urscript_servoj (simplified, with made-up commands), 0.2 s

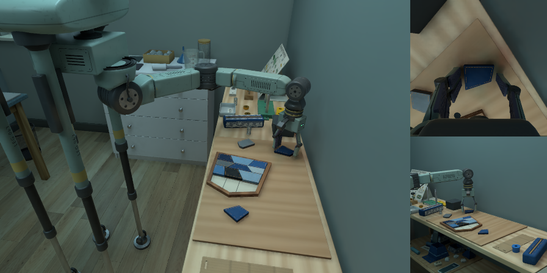R joints -56 87 87 79 93 93 103, 800 170 32, 0 0 -100, 80 -59 0, 72. Torso joints 575. Base. Camera 655 -728 608, -17 83 -53, 98 20 0
servoj([-0.9796, 1.5266, 1.5139, 1.3874, 1.6267, 1.6202, 1.8013])
rq_move(101)
set_torso([0.575])
set_base([0.000, 0.000, 0.0000])

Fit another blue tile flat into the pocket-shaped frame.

servoj([-0.9794, 1.5266, 1.5141, 1.3864, 1.6266, 1.6200, 1.8022])
rq_move(139)
set_base([0.000, 0.000, 0.0001])
